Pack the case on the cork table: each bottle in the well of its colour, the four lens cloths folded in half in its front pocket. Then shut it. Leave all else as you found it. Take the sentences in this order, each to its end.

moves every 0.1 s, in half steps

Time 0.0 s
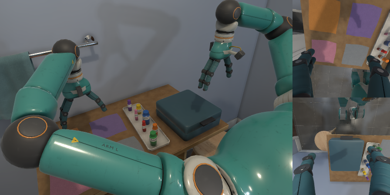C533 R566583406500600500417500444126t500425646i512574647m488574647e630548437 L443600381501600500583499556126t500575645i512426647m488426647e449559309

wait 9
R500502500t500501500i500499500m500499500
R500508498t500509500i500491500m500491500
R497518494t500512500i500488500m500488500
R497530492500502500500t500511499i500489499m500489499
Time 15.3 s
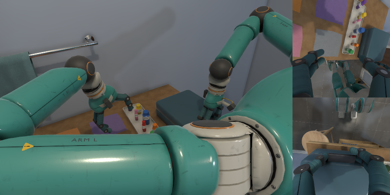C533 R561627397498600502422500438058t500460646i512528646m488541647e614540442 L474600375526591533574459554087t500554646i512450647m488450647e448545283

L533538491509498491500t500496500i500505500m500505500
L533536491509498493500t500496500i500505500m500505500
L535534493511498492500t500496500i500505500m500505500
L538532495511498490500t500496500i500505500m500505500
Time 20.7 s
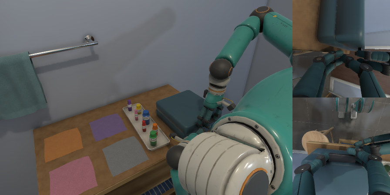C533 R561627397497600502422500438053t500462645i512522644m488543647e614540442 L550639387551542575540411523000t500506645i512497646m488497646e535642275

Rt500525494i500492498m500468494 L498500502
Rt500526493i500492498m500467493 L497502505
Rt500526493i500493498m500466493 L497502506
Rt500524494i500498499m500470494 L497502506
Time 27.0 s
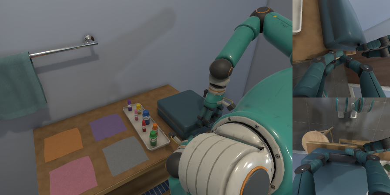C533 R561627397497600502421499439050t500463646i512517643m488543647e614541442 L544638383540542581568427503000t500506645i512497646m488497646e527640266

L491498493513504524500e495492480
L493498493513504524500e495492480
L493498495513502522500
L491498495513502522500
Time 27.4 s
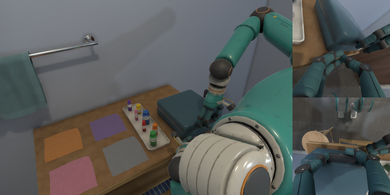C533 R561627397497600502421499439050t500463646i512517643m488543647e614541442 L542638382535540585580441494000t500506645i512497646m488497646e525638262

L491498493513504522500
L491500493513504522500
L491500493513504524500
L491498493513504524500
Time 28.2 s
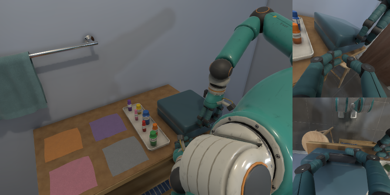C533 R561627397497600502421499439050t500463646i512517643m488543647e614541442 L538637379527532591595475480004t500512645i512491646m488491646e521634253

L490502501513504522500t500509501i500490501m500490501e511498492
L489500508513504522500t500504500i500495500m500495500e508498497
L489502510513502524500t500508500i500492500m500492500e506500501
L489504508513502522500t500502500i500496500m500497500e502500500
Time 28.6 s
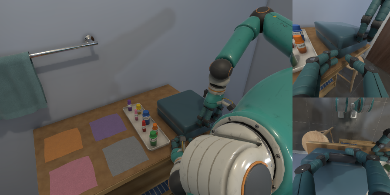C533 R561627397497600502421499439050t500463646i512517643m488543647e614541442 L535637381524527593597495476019t500519646i512483647m488483647e523633253

L491504507511504521500t500506500i500493500m500493500e492500499
L491500507511504519500t500503500i500496500m500496500
L493500507508502513500t500507500i500493500m500492500
L495502505505500509500
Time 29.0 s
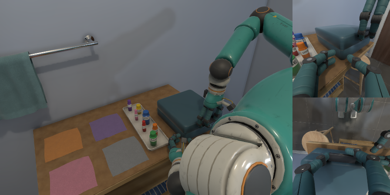C533 R561627397497600502421499439050t500463646i512517643m488543647e614541442 L533637383523523595596508474031t500524646i512477647m488477647e520633253

L498502500503500506500m500496500
hold
L500500500
hold
Lt500503500i500497500m500497500
L501500504
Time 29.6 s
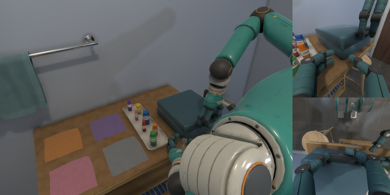C533 R561627397497600502421499439050t500463646i512517643m488543647e614541442 L533638383523522595596510474037t500527646i512474647m488474647e519633253

L501500506t500503500i500497500m500497500
L501502508t500504500i500496500m500496500
L501502508
L503500508t500505500i500495500m500495500
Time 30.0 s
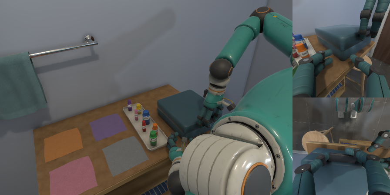C533 R561627397497600502421499439050t500463646i512517643m488543647e614541442 L534638384523522595596510474045t500532646i512470647m488469647e520634254

L503500508t500503500m500497500
L503502508t500505500i500494500m500495500
L503502508i500496500
L501500508t500506500i500494500m500494500
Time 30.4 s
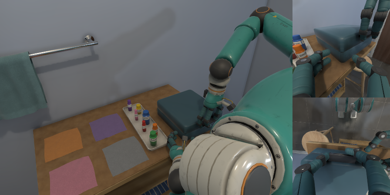C533 R561627397497600502421499439050t500463646i512517643m488543647e614541442 L534638386523522595596510474055t500537646i512464647m488465647e521635256

L501500508t500503500i500497500m500496500e511506509
L501502508t500506500i500494500m500494500e513506508
L503502508t500504500i500496500m500496500e509506509
L503500508t500506500i500494500m500494500e505504509
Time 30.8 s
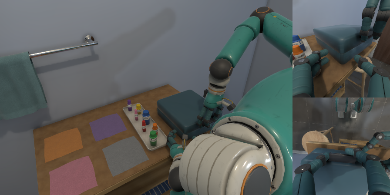C533 R561627397497600502421499439050t500463646i512517643m488543647e614541443 L535638388523522595596510474067t500542646i512459647m488459647e523637258

L501500508m500496500e503504508
L501502508t500506500i500494500m500494500e503504508
L503502508t500504500
L503500508t500505500i500495500m500494500
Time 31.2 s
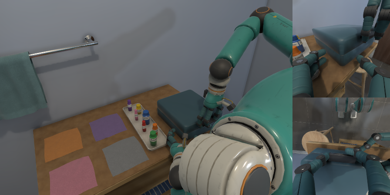C533 R561627397497600502421499439050t500463646i512517643m488543647e614541443 L535638389523522595596510474078t500548646i512453647m488453647e524637260

L501500508t500504500i500496500
L501502508t500505500i500495500m500495500
L503502508
L503500508t500505500i500494500m500495500
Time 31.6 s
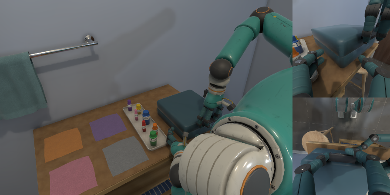C533 R561627397497600502421499439050t500463646i512517643m488543647e614541443 L536639391523522595596510474089t500553646i512448647m488448647e525638262

L501500508t500503500i500497500m500497500
L501502508t500506500i500494500m500494500
L503502508t500503500i500497500m500497500
L503500508t500506499i500494499m500494499
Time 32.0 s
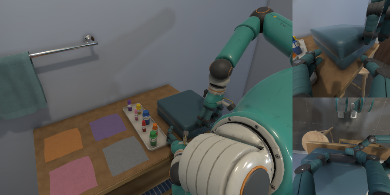C533 R561627397497600502421499439050t500463646i512517643m488543647e614541443 L537639393523522595596510474099t500559646i512442647m488442647e525639264

L501500508t500503499i500497499m500497499
L501502506t500506500i500494500m500494500
L503502506t500502500i500498500m500498500
L503500508t500506500i500494500m500494500
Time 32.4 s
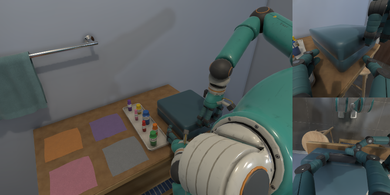C533 R561627397497600502421499439050t500463646i512517643m488543647e614541443 L537639394523522595596510474110t500564645i512437647m488437647e526640265

L501500508t500502500i500498500m500498500
L501502508t500506500i500494500m500494500
L501502508t500502500i500498500m500498500
L503500508t500506500i500494500m500494500
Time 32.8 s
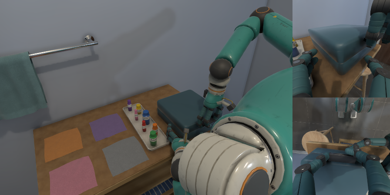C533 R561627397497600502421499439050t500463646i512517643m488543647e614541443 L538639396523522595596510474121t500569645i512432647m488432647e527640267

L503500508t500502500i500498500m500498500
L501502508t500505500i500495500m500495500
L501502508
L503500508i500498500
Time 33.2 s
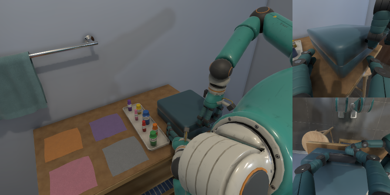C533 R561627397497600502421499439050t500463646i512517643m488543647e614541443 L538639398523522595596510474126t500575645i512426646m488426646e527641269

L503500508
L499500506
L497500506
L497500505
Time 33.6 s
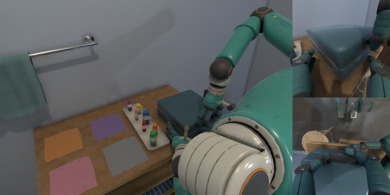C533 R561627397497600502421499439050t500463646i512517643m488543647e614541443 L538639399523522595596510474126t500575645i512426647m488426646e528641270

L497500505
L497500505
L497500505
L499500504
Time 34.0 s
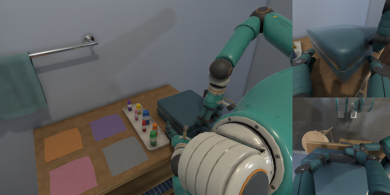C533 R561627397497600502421499439050t500463646i512517643m488543647e614541443 L538639400523522595596510474126t500576645i512426647m488426646e527642272

L499500504
L497500505
L497500505t500499501
L499500504t500498501
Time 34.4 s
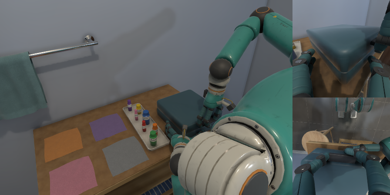C533 R561627397497600503421499439050t500463646i512517643m488543647e614541443 L537639401523522595596510474126t500577645i512426647m488426647e526642272

L499502506
L497502506t500496501
R500500500500500500500 L500500498500500500500t500496502
Lt500495502
